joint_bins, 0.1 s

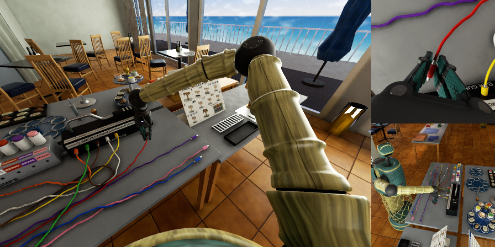R joints 117 15 57 97 -64 -64 75, 726 67 901, -1 0 -100, 12 99 0, 16. Torso joints 566. Base. Camera 134 -20 1427, 76 -18 -62, -22 -97 0

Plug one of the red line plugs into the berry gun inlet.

125 128 130 121 128 124 108 0 128 128 128 128
